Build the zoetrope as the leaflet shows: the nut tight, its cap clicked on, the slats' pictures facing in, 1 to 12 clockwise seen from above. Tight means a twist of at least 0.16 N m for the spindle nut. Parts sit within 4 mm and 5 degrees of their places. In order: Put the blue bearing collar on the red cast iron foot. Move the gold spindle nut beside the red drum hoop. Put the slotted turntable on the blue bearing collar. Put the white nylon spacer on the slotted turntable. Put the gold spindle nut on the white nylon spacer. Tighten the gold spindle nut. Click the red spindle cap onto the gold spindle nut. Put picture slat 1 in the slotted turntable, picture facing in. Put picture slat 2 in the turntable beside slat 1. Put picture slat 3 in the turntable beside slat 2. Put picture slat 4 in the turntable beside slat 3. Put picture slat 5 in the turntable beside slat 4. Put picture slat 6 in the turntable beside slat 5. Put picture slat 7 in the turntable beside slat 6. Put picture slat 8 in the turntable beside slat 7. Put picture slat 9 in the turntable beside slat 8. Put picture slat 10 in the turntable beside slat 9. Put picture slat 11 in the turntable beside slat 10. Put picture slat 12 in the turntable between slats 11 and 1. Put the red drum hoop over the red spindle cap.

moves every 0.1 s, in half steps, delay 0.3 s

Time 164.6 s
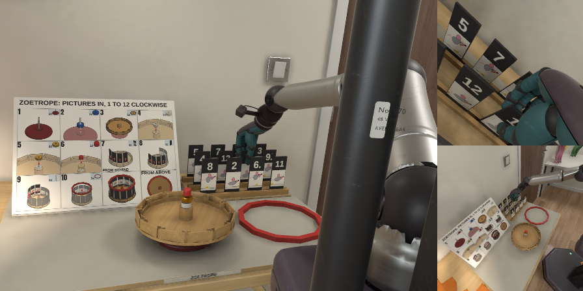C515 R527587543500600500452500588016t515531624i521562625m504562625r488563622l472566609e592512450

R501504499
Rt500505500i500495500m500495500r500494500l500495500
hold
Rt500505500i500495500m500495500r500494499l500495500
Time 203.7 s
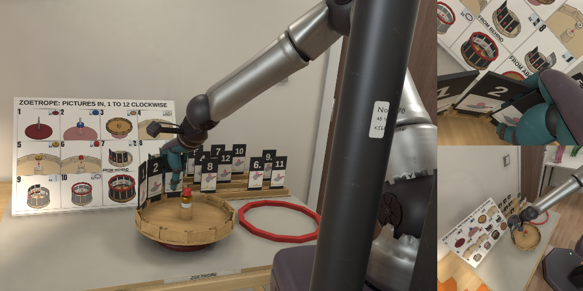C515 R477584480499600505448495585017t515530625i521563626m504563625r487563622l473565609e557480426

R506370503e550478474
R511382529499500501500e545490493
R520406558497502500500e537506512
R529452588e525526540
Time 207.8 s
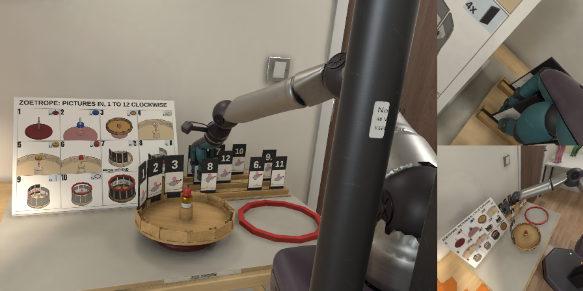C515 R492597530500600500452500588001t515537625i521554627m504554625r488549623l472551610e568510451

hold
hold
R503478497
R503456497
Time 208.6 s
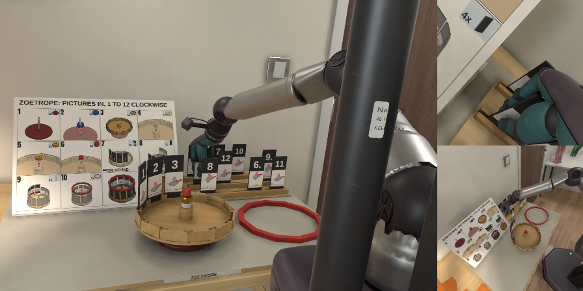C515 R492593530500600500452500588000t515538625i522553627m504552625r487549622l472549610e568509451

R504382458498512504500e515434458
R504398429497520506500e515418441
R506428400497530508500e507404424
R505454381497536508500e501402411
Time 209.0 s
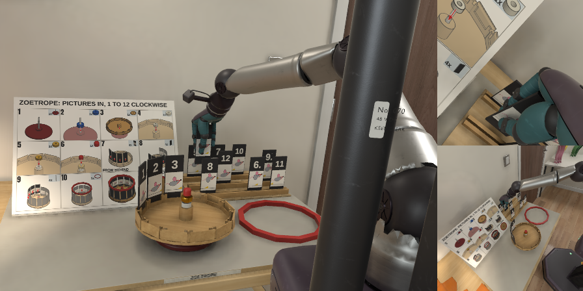C515 R492573529499600500453499588000t515538625i522553627m504552625r487549622l472549610e570501447

R509476370497540511500
R509490367497540511500
R510506369497540511500
R508526376498538510500
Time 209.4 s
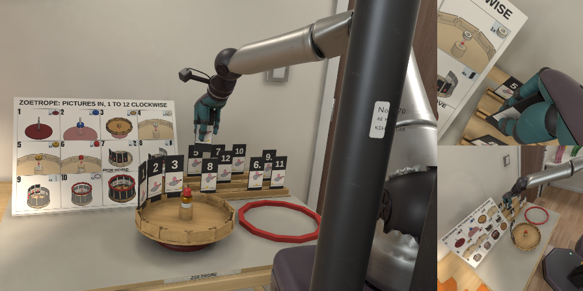C515 R492562513494600499468499595000t515538625i522553627m504552625r487549622l472549610e572486435

R505554404500530508500t499509497r500497499e470472451
R501578435500520506500e468496487
R495578460e469510511
R486562471
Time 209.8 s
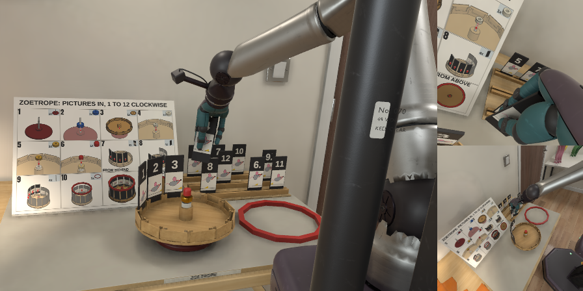C515 R493564492488599500490498600000t515538625i522553627m504552625r487549622l472549610e568473418

R486534480
R493516487
hold
hold
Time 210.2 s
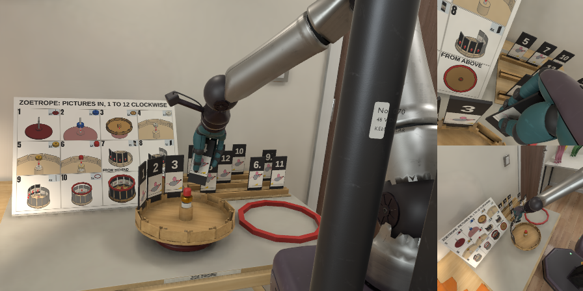C515 R492576485486599501497499600000t515537625i521553626m504552625r487548622l472549610e563473417

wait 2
R500496500499500501500
R499496501497500500500
R500500500
R501506499
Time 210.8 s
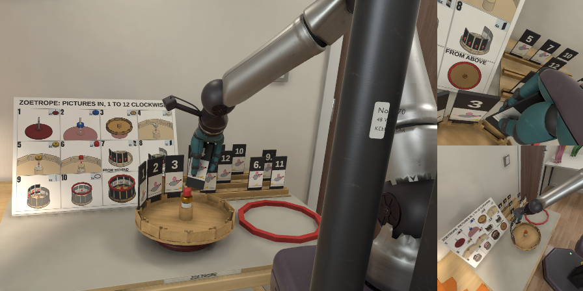C515 R491577484486599501497499600000t515537625i521553626m504552625r487548622l472549610e562473418

R503512494
R503514494
R503514497
R503512497
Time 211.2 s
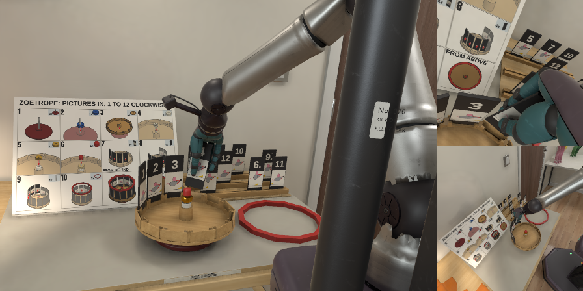C515 R491577484486599500497500600000t515537625i521553626m504552625r487548622l472549610e562474418

R503510497r501497498
R506508497501502501500
R509504497501504501500
R511504497500506500500
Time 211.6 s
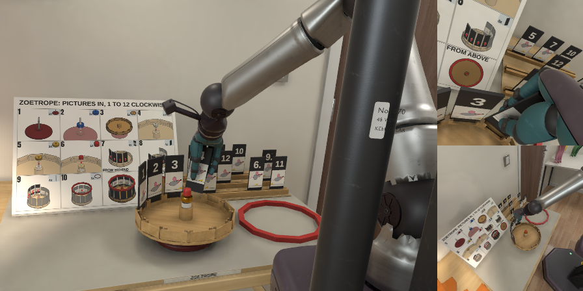C515 R491580484486599499497500600000t515537625i521553626m504552625r487548622l472549610e561474419

R510502496501508499500
R509502495502506496500
R503504494502504490500
R499506496502502487500
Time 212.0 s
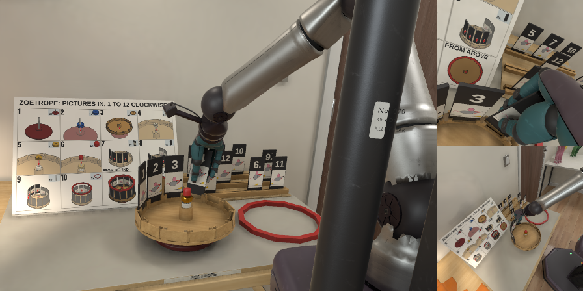C515 R492581484486599500499500600000t515537625i521553626m504552625r487548622l472549610e560474419

R497510497500500486500
R494512497502500487500
R497512497502500487500
R497512497500500489500
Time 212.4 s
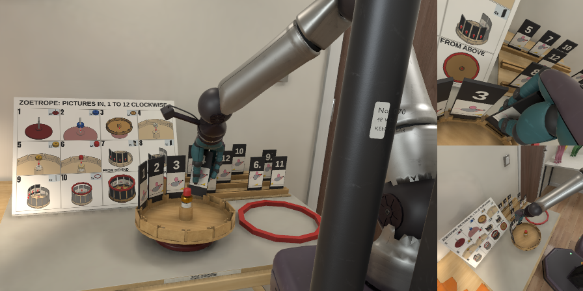C515 R492582483490600501501499600000t515537625i521553626m504552625r487548622l472549610e558475419

R497512497502500490500
R497512497500500492500
hold
hold
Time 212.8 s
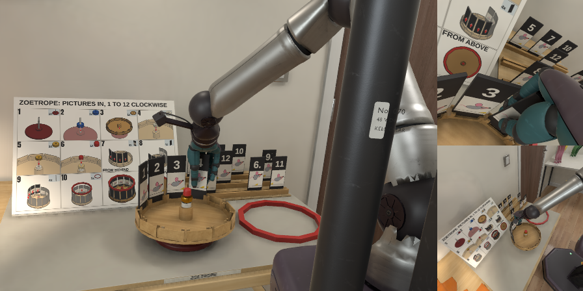C515 R492584483498600502501498600000t515537625i521553626m504552625r487548622l472549610e555477421

hold
R496498498500494500500
R489498500500486500500
R477498499500476500500
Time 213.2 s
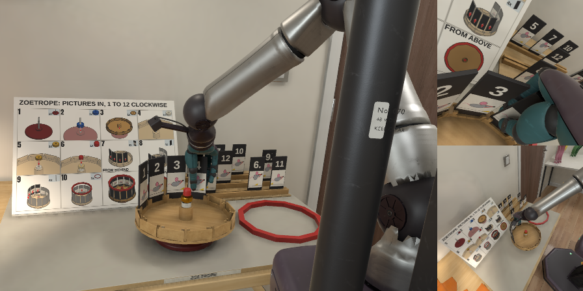C515 R491586483501600502501498600000t515537625i521553626m504552625r487548622l472549610e553478422

R472498499500468500500
R466498496501462501500
R466498494501460501500
R466498491500460500500
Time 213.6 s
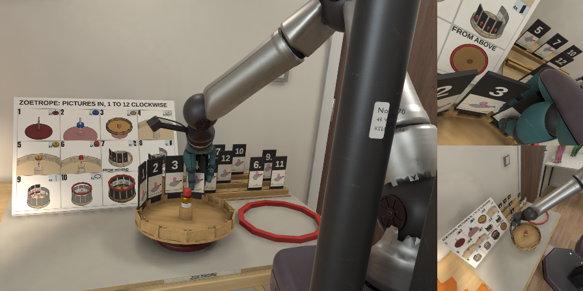C515 R489586483502600502495499600000t515537625i521553626m504552625r487548622l472549610e553478422

R468498489500460500500
R466498488500460500500e517512520
R468498487501460501500
R473498487501466501500
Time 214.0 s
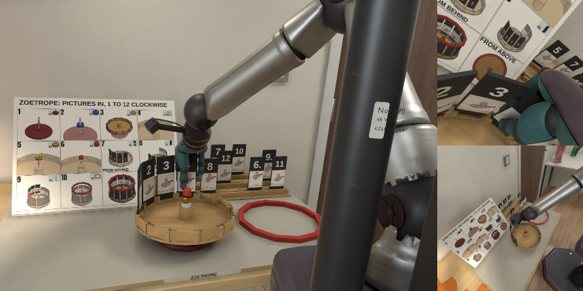C515 R484586483501600502473498596000t515537625i521553626m504552625r487548622l472549610e555479424

R480498488500474503500
R489498491499484501500
hold
hold
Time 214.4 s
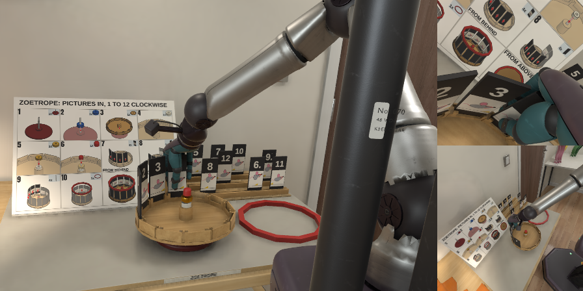C515 R478586481501600503452498588000t515537625i521553626m504552625r487548622l472549610e557480427

hold
hold
Rt499505499i500496499r500499500
Rt500501500i500499500r500499500
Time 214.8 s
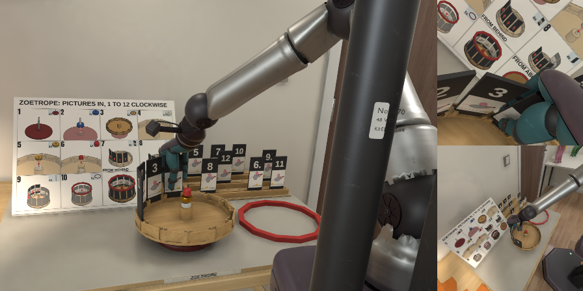C515 R476586480500600502446498584000t515537625i521553626m504552625r487548622l472549610e558481428

Rt500498500i500502500m500502500r500502500l500502500
Rt500496499i500508501m500505500r500505500l499504500
Rt500491499i500513500m500510500r500514499l500513500
Ri500513499r500511500l500513500
Rt500497500i500510499r501509500
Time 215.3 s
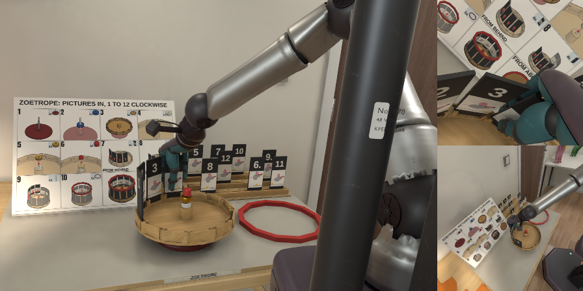C515 R476586480500600502446498584004t515535625i521554627m504554625r487550622l472550610e558481428

Rt500501500i500501499m500502501r501505500l501506500
Rt500503500
Ri500496499r500501500
hold
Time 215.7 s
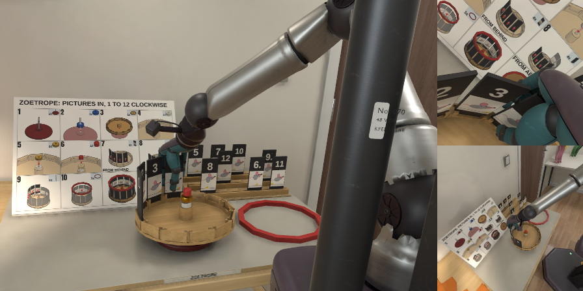C515 R476586480500600502446498584020t515529624i521567626m504562625r488562622l472563610e558481428

hold
hold
R501476499
R501452499
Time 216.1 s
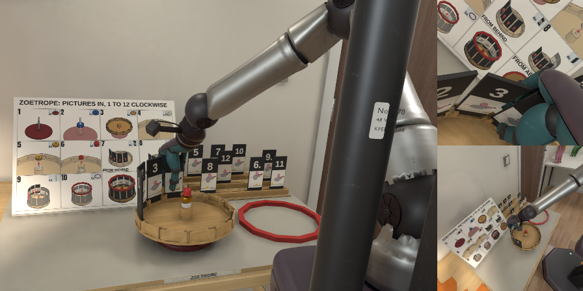C515 R476586480500600502446498584017t515531624i521563625m504563626r488563622l473565610e558481428

R501412499
R503386497
R503366500e547470471
R507364507e546476476
R520380536e544490491
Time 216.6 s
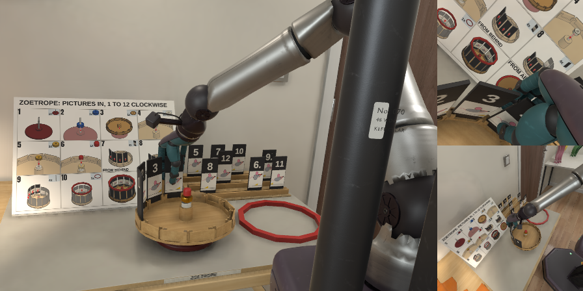C515 R476580480500600502446498584017t515531624i521563625m504563626r488563622l473565610e560479426

R535408566499502499500e538506511
R549450597e533524535
R553488616499504501500e526540553
R551516626499504501500e517554567
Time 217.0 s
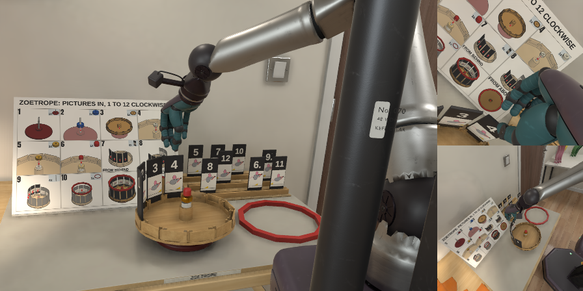C515 R477558482500600503446498584017t515531624i521563625m504563626r488563622l473565610e568475421

R545526631e508564572
R534530634500504500500e494574575
R524530635500504500500e480584577
R507530635500506500500e463594577
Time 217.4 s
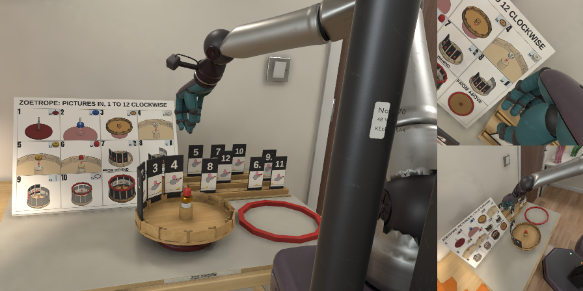C515 R484553500500600501448499585017t515531624i521563625m504563626r488563622l473565610e573480428

R496532634
R489540630500504500500
R487552620500504500500
R490558590
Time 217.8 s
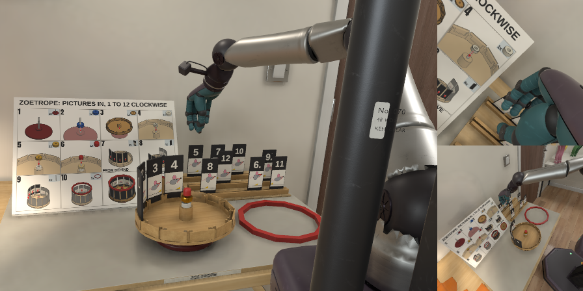C515 R488559525500600500450500587017t515531624i521563625m504563626r488563622l473565610e568498444

R493558556
R498540527
hold
hold
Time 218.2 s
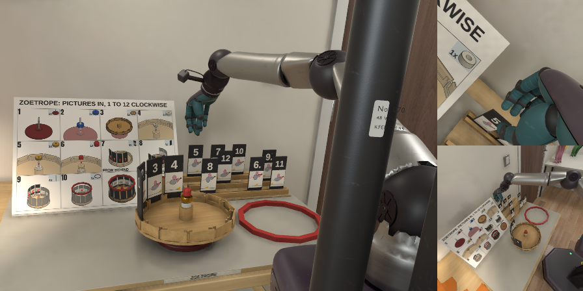C515 R487566543500600499451501587017t515531624i521563625m504563626r488563622l473565610e558512451

hold
hold
R501514499
R501534499501500501500
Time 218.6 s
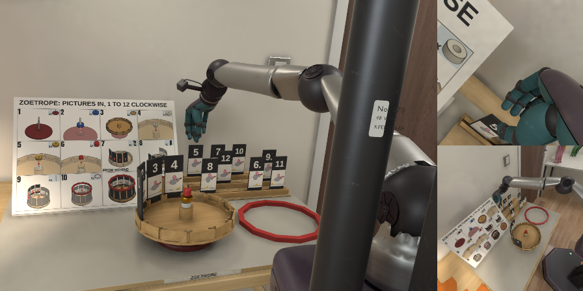C515 R486571547500600500452500588017t515531624i521563625m504563626r488563622l473565610e555517453

R503560497
R503580497
R502592496
R501594499e501546513
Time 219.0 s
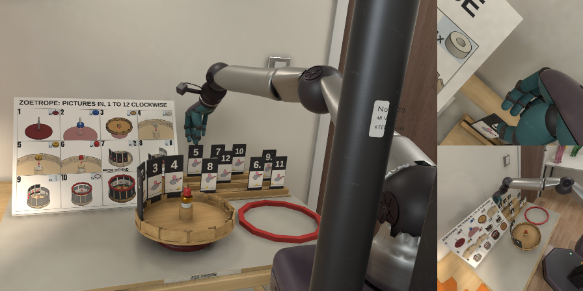C515 R486575547500600500452500588017t515531624i521563625m504563626r488563622l473565610e556518453

R501582499e500544511
R503564497e500538511
R503538497
hold
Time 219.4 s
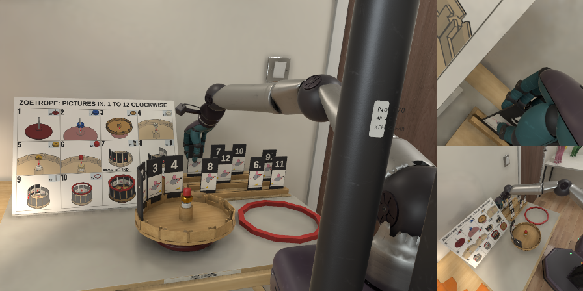C515 R486590547500600500452500588017t515531624i521563625m504563626r488563622l473565610e557523455

hold
Rt500505500i500495500m500494500r500495500l500494500
hold
Rt500505500i500495500m500494500r500495500l500494500
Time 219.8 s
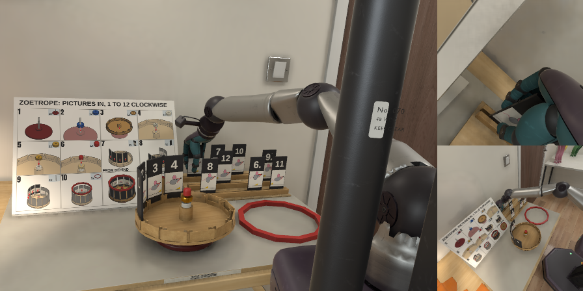C515 R486597547500600500452500588017t515531624i521563625m504563626r488563622l473565610e557527456

Rt500505500i500495500m500494500r500495500l500494500
Rt500505500i500495500m500494500r500495500l500494500
Rt500505500i500494500r500495500
Rt500502499i499498499m500499499r500493500l500495499
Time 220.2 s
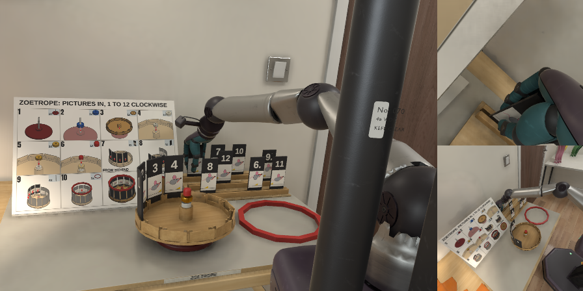C515 R486597547500600501452499588006t515536624i521558626m504556626r488558622l473559610e557527456

Rt501507497i499497498m500499498
Rt501508497
Rt501509497i500496498m500497499r500498500l500498500
Rr500498499
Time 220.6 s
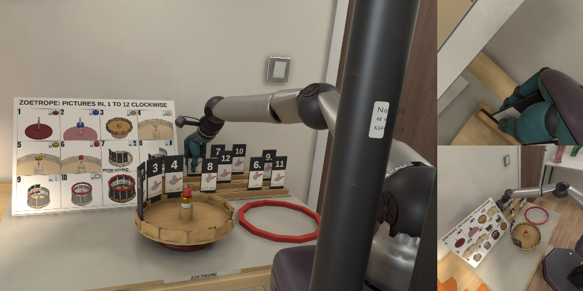C515 R486596547500600501452499588001t515537625i521555626m504553626r487551622l472552609e557527456

hold
Rm500498499r501497499
Rr501498499
hold
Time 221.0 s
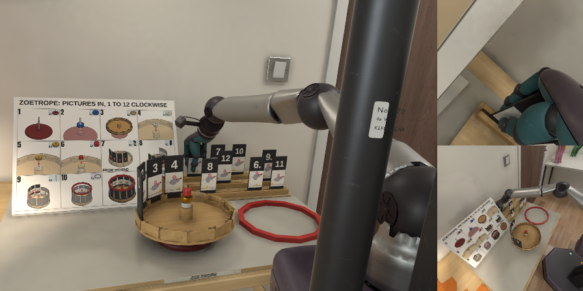C515 R486597547500600501452499588000t515538624i521555625m504552625r487549622l472550609e557527456

R500486497
R500468497
R501436499
R503404497
R504382490500502500500
R505372476499506501500
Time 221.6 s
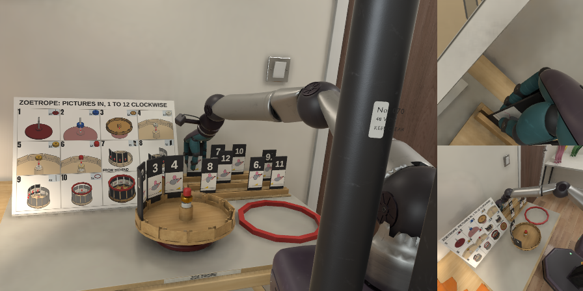C515 R486594547500600501452499587000t515538624i521555625m504552625r488549622l472549609e557526456

R508382451497512503500
R512402420498518504500e545392460
R517430393497522506500e554380446
R518456375497526508500e548380432
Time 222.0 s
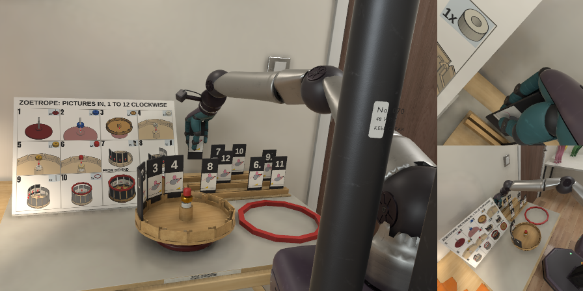C515 R486573544499600500454499589000t515538624i521555625m504552625r488549622l472549609e558514452

R520474367497528508500e534384420
R520482365497530508500e522392413
R521484363497530508500e512400408
R520486362497530508500t499508498m501499500e505410404
